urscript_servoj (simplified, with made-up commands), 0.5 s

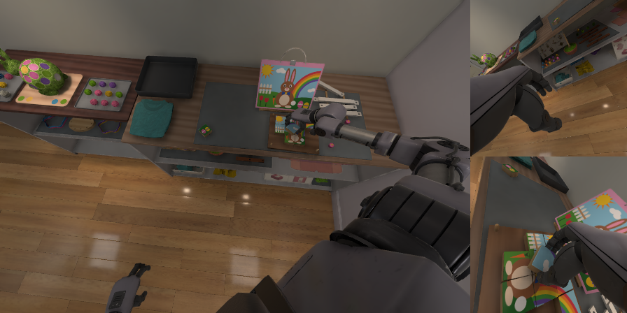R joints -31 63 99 55 -26 6, 369 -550 70, 1 1 -100, 99 10 1, 46, tips 15 15 124, 23 76 125, 5 75 125, -12 43 56, -28 40 51. L joints -51 54 133 29 -34 6, 259 331 96, 0 0 -100, -85 53 0, 60, tips 15 -9 124, 24 -84 126, 5 -84 126, -11 -40 66, -27 -38 59. Torso joints 600. Base. Head -39 69. Camera 203 -36 828, 28 -23 -93, -63 -77 0
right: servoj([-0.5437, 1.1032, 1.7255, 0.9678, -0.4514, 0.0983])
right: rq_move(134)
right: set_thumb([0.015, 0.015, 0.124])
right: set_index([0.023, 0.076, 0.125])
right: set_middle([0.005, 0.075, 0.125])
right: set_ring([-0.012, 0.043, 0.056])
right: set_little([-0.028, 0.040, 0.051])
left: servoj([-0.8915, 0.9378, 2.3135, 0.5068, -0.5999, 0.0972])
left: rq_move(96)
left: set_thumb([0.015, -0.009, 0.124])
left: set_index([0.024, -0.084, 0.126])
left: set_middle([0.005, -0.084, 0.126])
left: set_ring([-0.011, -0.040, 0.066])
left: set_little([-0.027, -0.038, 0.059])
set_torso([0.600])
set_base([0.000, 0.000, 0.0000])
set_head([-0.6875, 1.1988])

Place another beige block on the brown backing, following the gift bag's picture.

right: servoj([-0.6606, 1.3598, 1.5723, 2.0031, -0.3692, -0.8995])
right: rq_move(172)
right: set_thumb([0.016, 0.032, 0.122])
right: set_index([0.022, 0.067, 0.123])
right: set_middle([0.005, 0.065, 0.122])
right: set_ring([-0.012, 0.042, 0.056])
right: set_little([-0.027, 0.040, 0.051])
left: servoj([-0.8931, 0.9373, 2.3143, 0.5009, -0.6008, 0.1002])
